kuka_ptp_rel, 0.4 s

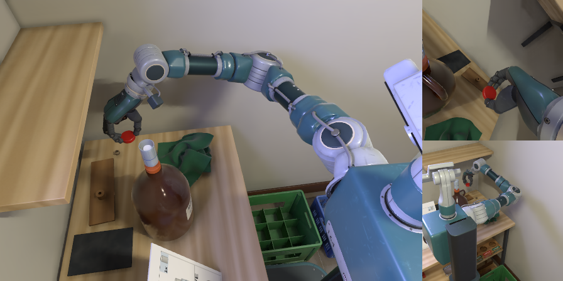R joints 56 74 -39 98 81 -72 3, 548 -369 1027, 0 0 -100, 96 28 0, 30, tips 15 25 124, 25 69 125, 6 70 125, -10 42 56, -22 41 51. Torso joints 665. Base. Camera 353 155 1620, -4 -63 -78, -100 9 -1

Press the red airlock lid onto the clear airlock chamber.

PTP_REL {A1 7.03, A2 1.31, A3 4.03, A4 8.88, A5 2.93, A6 -11.10, A7 8.52}
GRIP(14.8)
